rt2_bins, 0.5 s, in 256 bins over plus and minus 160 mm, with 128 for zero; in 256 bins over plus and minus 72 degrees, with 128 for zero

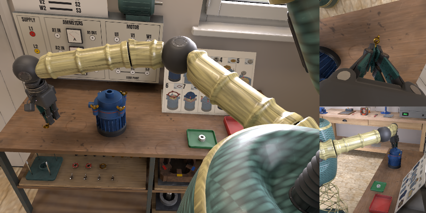R 757 339 75, 9 -11 -99, 75 66 -1, 2. Base. Camera -17 257 693, 71 -35 -62, -38 -92 7

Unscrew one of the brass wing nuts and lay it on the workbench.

0 127 132 92 129 128 126 254 128 128 128
